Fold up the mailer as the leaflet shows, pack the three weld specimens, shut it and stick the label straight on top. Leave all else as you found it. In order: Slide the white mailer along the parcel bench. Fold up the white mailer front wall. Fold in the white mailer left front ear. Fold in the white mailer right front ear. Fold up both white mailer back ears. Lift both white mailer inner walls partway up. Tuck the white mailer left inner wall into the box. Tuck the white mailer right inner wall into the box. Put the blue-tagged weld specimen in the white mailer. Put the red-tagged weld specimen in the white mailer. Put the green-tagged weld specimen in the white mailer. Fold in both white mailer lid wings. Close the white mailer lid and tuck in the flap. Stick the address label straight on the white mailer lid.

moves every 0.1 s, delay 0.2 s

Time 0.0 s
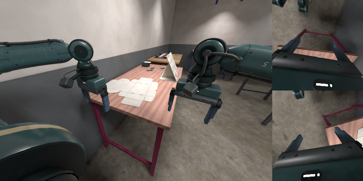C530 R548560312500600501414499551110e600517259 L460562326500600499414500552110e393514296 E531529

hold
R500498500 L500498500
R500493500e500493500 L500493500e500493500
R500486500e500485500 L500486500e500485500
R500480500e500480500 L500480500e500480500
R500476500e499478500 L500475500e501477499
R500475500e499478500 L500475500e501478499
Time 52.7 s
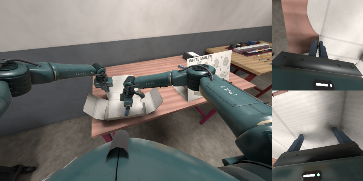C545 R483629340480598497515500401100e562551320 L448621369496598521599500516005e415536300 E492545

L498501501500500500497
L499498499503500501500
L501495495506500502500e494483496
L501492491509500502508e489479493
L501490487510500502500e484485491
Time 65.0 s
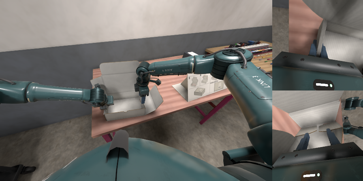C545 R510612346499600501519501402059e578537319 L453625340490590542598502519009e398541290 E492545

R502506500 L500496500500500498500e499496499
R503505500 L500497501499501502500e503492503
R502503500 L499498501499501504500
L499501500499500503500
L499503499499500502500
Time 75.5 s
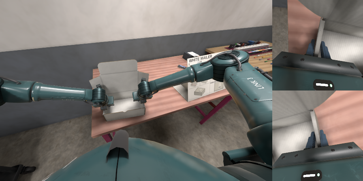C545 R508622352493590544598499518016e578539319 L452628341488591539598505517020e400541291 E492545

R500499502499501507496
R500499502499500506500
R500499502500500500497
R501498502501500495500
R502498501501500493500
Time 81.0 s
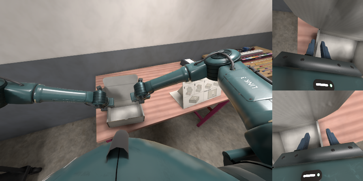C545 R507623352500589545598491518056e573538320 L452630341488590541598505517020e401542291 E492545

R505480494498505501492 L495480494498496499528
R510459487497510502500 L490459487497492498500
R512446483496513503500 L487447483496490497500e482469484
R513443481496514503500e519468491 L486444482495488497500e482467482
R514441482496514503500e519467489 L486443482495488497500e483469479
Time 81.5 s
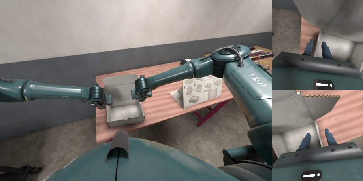C545 R510614349502590543599493511048e577533318 L450621338487591538597504523034e397537288 E492545

R514441482495514504500e518471487 L486442481495488497500
R513446482495514504500e517473486 L486442481495488497500
R511453485496512503500e513478488 L487443482495488497500
R506472491498507501500 L487447483496489497500
R502491497 L489454485496491497500
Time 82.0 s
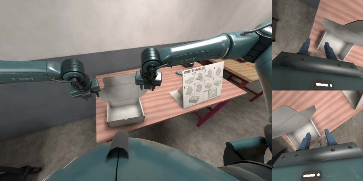C545 R517582339505594535599500485048e588517312 L443589328485595527590501544048e387521277 E492545

L494473491497495498500
L498491498
hold
hold
hold
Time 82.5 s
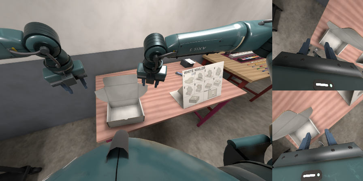C545 R519575337507594533598500479048e589514310 L438570322486597520584500555048e384514269 E492545

hold
L500500500
L499500499
hold
hold
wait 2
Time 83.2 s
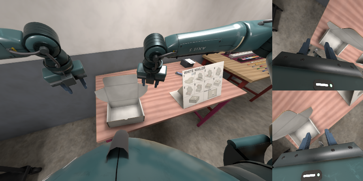C545 R519575337507594533598500479048e589514310 L438570321486597520584501555048e383514269 E492545

B501498500
B503495499
R501500500 B505491498
L501500501 B507487497
B509484496
B511481496
L500500501500499500500 B512478495
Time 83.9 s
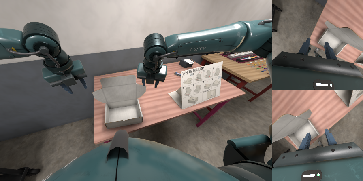C545 R519575337507594533598500479048e591514311 L438570321486597520584501555048e385514270 E492545

B513475494
L501500500 B515473493
B517470493
B518468493
B519466492
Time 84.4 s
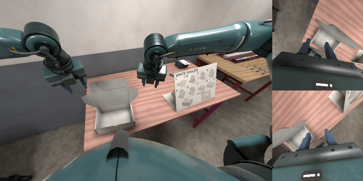C545 R519575337507594533598500479048e589514310 L438570322486597520583501555048e384514269 E492545

B519465491
B520463491
B521462491
B521462491
B521462491
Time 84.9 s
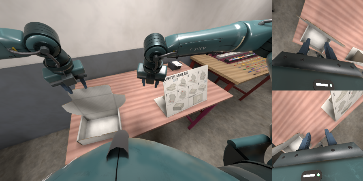C545 R519575337507594533598500479048e592514312 L438570321486597520583501555048e386514271 E492545

B521462491
B520463492
B520463492
B520464491
B519466491
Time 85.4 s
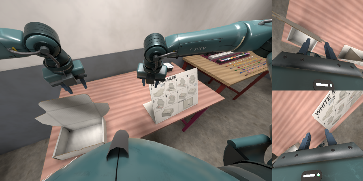C545 R519575337507594533598500479048e589514310 L438570321486597520583501555048e384514269 E492545

B518468492
B517470493
B515472494
B514474494
B512477495
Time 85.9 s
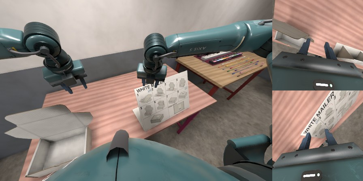C545 R519575337507594533598500479048e589514310 L438570321486597520583501555048e384514269 E492545

B511481496
B509484496
B507488497
B505491498
B503494499
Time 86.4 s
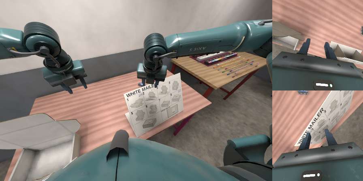C545 R519575337506594533598500480048e590514311 L438570321486597520583501555048e384514270 E492545

hold
hold
B501499499
B501498499
B502497499
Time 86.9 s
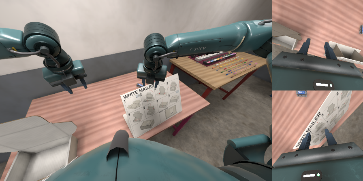C545 R519575337506594533598500479048e589514310 L438570321486597520583501555048e383514269 E492545

B502496499
B503496499
B503495499
B503494499
B503493499
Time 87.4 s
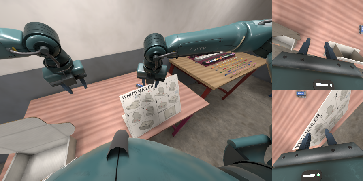C545 R519575337507594533598500479048e590514311 L438570321486597520583501555048e384514269 E492545

B504493498
B504493498
B504493498
B505492498
B505491498
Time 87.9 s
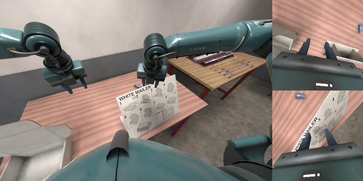C545 R519575337507594533598500479048e589514310 L438570321486597520583501555048e384514269 E492545

B505491498
B505491498
B505491498
B505491498
B505491498
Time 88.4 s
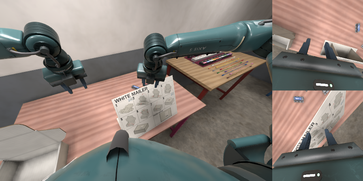C545 R519575337507594533598500479048e589514310 L438570321486597520583501555048e384514269 E492545

B505491498
B505491498
B505491498
B505491498
B505492498
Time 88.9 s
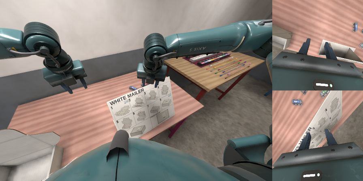C545 R519575337507594533598500479048e590514311 L438570321486597520583501555048e384514269 E492545

B504492498
B504493498
B504493498
B503494498
B503495499
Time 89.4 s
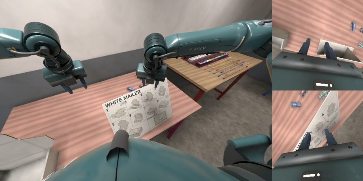C545 R519575337507594533598500479048e590514310 L438570321486597520583501555048e384514269 E492545

B503495499
B502496499
B502497499
B501497500
hold
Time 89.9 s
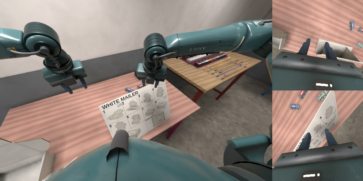C545 R519575337507594533598500479048e589514310 L438570321486597520583501555048e384514269 E492545

hold
hold
hold
hold
hold
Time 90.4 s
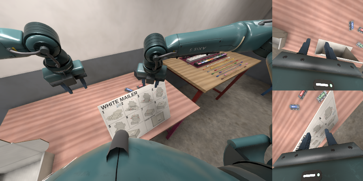C545 R519575337507594533598500479048e589514310 L438570322486597520583501555048e384514269 E492545

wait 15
B500499500
B501495499
B501488498
B502482497
B503476496
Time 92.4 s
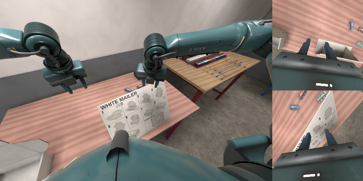C545 R519575337507594533598500479048e590514310 L438570322486597520583500555048e384514269 E492545

B503472495
B503468495
B504467494
B504466494
B504467494
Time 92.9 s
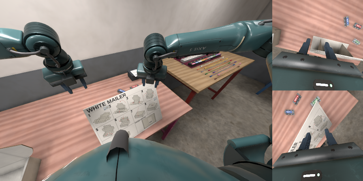C545 R519575337507594533598500479048e590514310 L438570321486597520583501555048e384514269 E492545

B503469495
B503472495
B503476496
B502481497
B501487498
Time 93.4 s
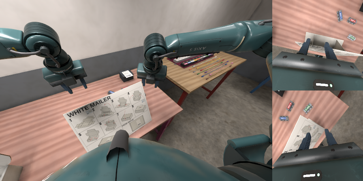C545 R519575337506594533598500480048e588514310 L438570322486597520583501555048e382514269 E492545

B501494499
B502497497
B504493489
B508485478
B512478468
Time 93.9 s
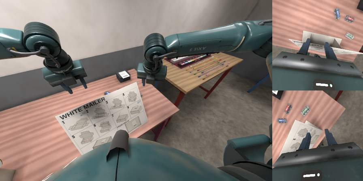C545 R519575337507594533598500480048e589514311 L438570322486597520583500555048e384514269 E492545

B516472461
B518468456
B518467453
B517467453
B516469456
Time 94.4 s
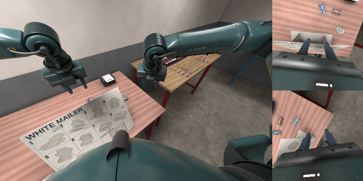C545 R519575337507594533598500479048e586514310 L438571321486597520583501555048e381514265 E492545

B515473462
B512479469
B508485478
B504493489
hold
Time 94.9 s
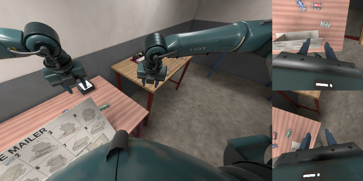C545 R519575336506594532598501480048e589514310 L438570321486597520583501555048e383514269 E492545

hold
hold
hold
hold
E509500
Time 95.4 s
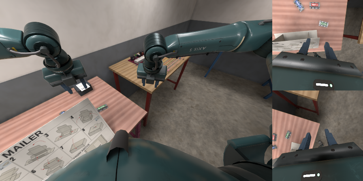C545 R519575337507594533598500480048e590514310 L438570322486597520583501555048e384514269 E492545

E530501
E562503
E594504
E621505
E638506
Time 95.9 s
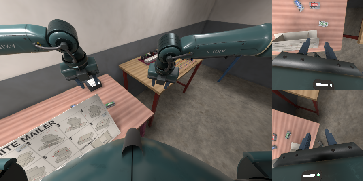C546 R536575333512594531593500464048e601514295 L453570331489597522591501541048e391514288 E501545

E644507
E637506
E619505
E590504
E555503
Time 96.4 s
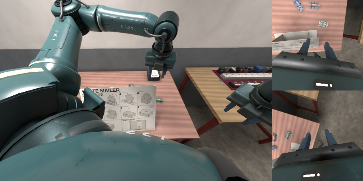C548 R596574284530594515545500411048e619513212 L533570338507597524595501469048e459513348 E543547

hold
hold
hold
hold
hold
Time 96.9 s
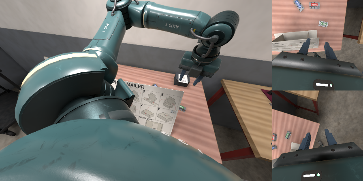C548 R606574259532594507521500402048e611513184 L559569327513597521585501447048e489513355 E558548

hold
L497513515499495500500
L495527530499490500500
L493536538498487500500
L493537540498486500500
L493538541499486500500
L493538541499486501500
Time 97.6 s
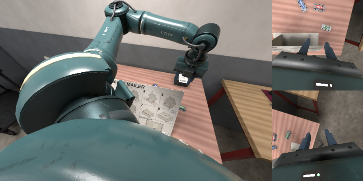C548 R606574259532594507521500402048e611513184 L558577335511597521589500455048e485519357 E558548

L493538541498486501500e494512502
L493538541498486500500
L493537541499486500500
L492537541499486500500
L493538541499486500500
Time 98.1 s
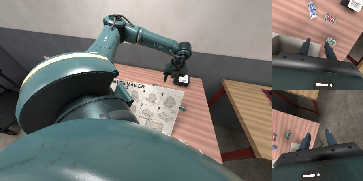C548 R606574259532594507521500402048e611513184 L554598358504598519598500481048e480528359 E558548

L493538541499486500500
L494538540499486500500
L494537540498486500500
L495534537498487499500
L495529532499489499500
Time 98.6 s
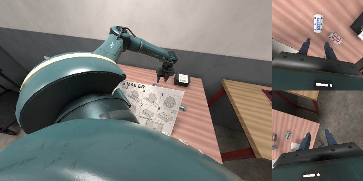C548 R606574259533594507521500402048e611513184 L550619380498599517600501508048e484537359 E558548

L497517518500494500500
L500505505
hold
hold
hold
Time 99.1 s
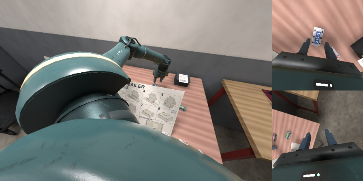C548 R606574259533594507521500402048e611513184 L548633396495599514596501527048e491545358 E558548

hold
hold
L499500500
hold
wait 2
L500517500500498500500
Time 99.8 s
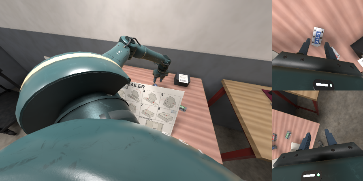C548 R606574259532594507521500402048e611513184 L547633396495599514596501527048e491545358 E558548

L500533501
L500535501500498500500
L500528501
L500520500
L500514500
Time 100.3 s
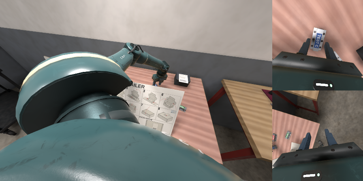C548 R606574259532594507521500402048e611513184 L547644396495599514596501529048e495551356 E558548

L500508500
hold
hold
L501499500500500500460
L500500500500500500460
L500500500500500500460
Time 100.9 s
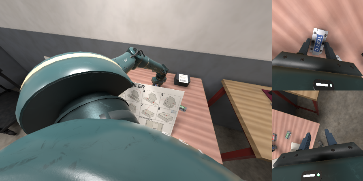C548 R606574259532594507521500402048e611513184 L547651396495599514596501529048e497556354 E558548

L500500500500500500461
hold
L500500500
L500498500
L500485500e497487504
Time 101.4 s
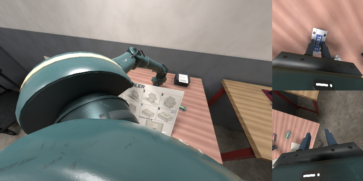C548 R606574259532594507521500402048e611513184 L548651396495599514596501529023e497556354 E558548

L500471500
L500465500
L500469500
L500480501
hold
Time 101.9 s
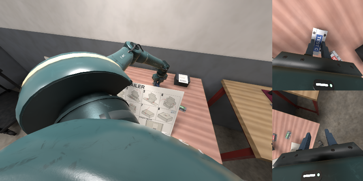C548 R606574259533594507521500402048e611513184 L548641396495599514596500529023e494549357 E558548

hold
hold
L480493504500502500500
L458485508500505500500
L446480511500506500500
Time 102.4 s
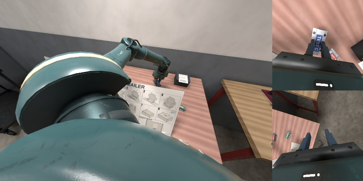C548 R606574259532594507521500402048e611513184 L547636396495599514596501529023e492546357 E558548

L442479512500506500500
L441479512500506500500
L441479511500506500500
L441479510500506501500
L441480508500507501500
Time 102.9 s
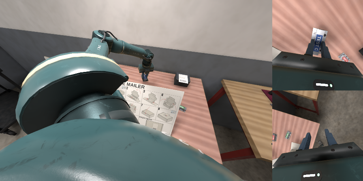C548 R606574259532594507521500402048e611513184 L517625402498599515598500518023e464539359 E558548

L440482504500508500500
L439485499499508500500
L439488493500508500500
L439491488500509500500e454507464
L440492484500510501500e458509462
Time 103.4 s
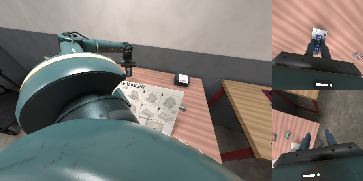C548 R606574259532594507521500402048e611513184 L484615404500599514600499503023e435538348 E558548

L441494481499510501500e462507459
L441494477500510500500e465504456
L443495473500510500500e469503454
L447496467500510500500e473500452
L451497462500510500500e476497448
